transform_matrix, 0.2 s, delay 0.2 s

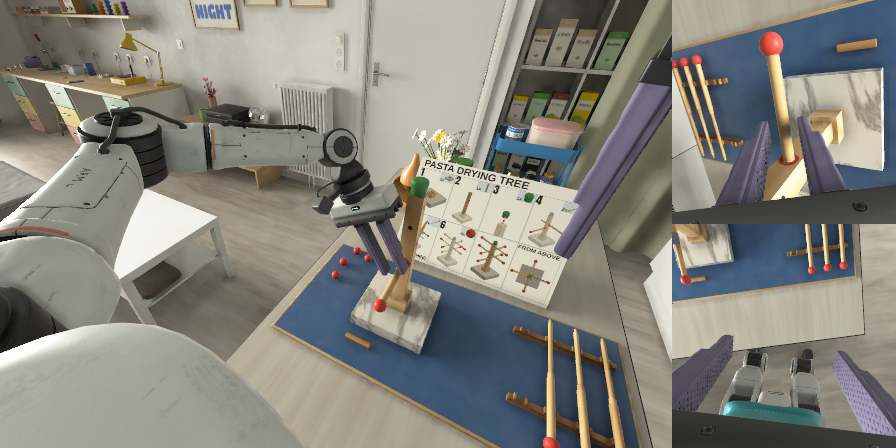R 376 3 487, 7 2 -100, -1 -100 -3, 107. L 520 290 204, 15 -48 -87, -21 84 -50, 30. Base. Head 45 36. Camera 132 63 625, 57 57 -59, 71 -71 0
right matrix: 0.997 -0.015 0.074 0.376 -0.016 -1.000 0.024 0.003 0.074 -0.025 -0.997 0.487; gripper: 0.107
left matrix: -0.965 -0.214 0.152 0.520 -0.261 0.839 -0.477 0.290 -0.026 -0.500 -0.866 0.204; gripper: 0.030
base: 0.000 0.000 0.000
head: 0.787 0.627

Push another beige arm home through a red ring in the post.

right matrix: 0.956 -0.050 0.288 0.389 -0.080 -0.992 0.093 -0.074 0.281 -0.112 -0.953 0.427; gripper: 0.054
left matrix: -0.963 -0.225 0.151 0.496 -0.269 0.845 -0.462 0.253 -0.024 -0.485 -0.874 0.236
head: 0.788 0.629
